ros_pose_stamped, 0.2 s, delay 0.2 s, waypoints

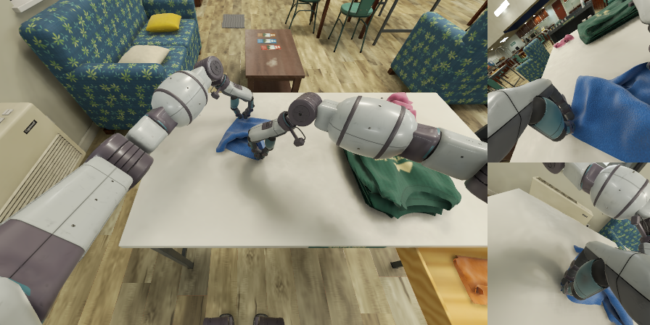R 648 -63 829, 0 0 -100, 24 97 0, 0, tips 21 48 154, 31 63 155, 6 61 155. L 880 5 820, 1 -3 -100, -26 97 -3, 3, tips 22 -47 152, 30 -70 154, 6 -70 154. Base. Head 0 55. Camera 191 0 1424, 57 0 -82, 0 -100 0
right_pose: {position: {x: 0.6483, y: -0.0626, z: 0.8293}, orientation: {x: -0.123, y: -0.992, z: -0.001, w: 0.003}}
right_gripper: {position: 0.0000}
right_thumb: {thumb_x: 0.0210, thumb_y: 0.0480, thumb_z: 0.1542}
right_index: {index_x: 0.0309, index_y: 0.0626, index_z: 0.1549}
right_middle: {middle_x: 0.0063, middle_y: 0.0612, middle_z: 0.1548}
left_pose: {position: {x: 0.8803, y: 0.0047, z: 0.8202}, orientation: {x: -0.132, y: 0.991, z: -0.013, w: 0.001}}
left_gripper: {position: 0.0027}
left_thumb: {thumb_x: 0.0218, thumb_y: -0.0471, thumb_z: 0.1524}
left_index: {index_x: 0.0299, index_y: -0.0700, index_z: 0.1538}
left_middle: {middle_x: 0.0058, middle_y: -0.0705, middle_z: 0.1540}
base: {forward: 0.0000, left: 0.0000, turn_left: 0.000}
head: {pan: -0.001, tilt: 0.961}

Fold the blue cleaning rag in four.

right_pose: {position: {x: 0.6133, y: -0.0876, z: 0.8293}, orientation: {x: -0.160, y: -0.987, z: -0.001, w: 0.002}}
right_thumb: {thumb_x: 0.0232, thumb_y: 0.0687, thumb_z: 0.1468}
right_index: {index_x: 0.0292, index_y: 0.0495, index_z: 0.1494}
right_middle: {middle_x: 0.0066, middle_y: 0.0552, middle_z: 0.1510}
left_pose: {position: {x: 0.8796, y: 0.0050, z: 0.8166}, orientation: {x: -0.134, y: 0.991, z: -0.013, w: 0.001}}
left_gripper: {position: 0.0057}
left_thumb: {thumb_x: 0.0216, thumb_y: -0.0464, thumb_z: 0.1524}
left_index: {index_x: 0.0299, index_y: -0.0708, index_z: 0.1544}
left_middle: {middle_x: 0.0058, middle_y: -0.0713, middle_z: 0.1543}
base: {forward: 0.0003, left: 0.0004, turn_left: 0.000}
head: {pan: -0.001, tilt: 0.959}
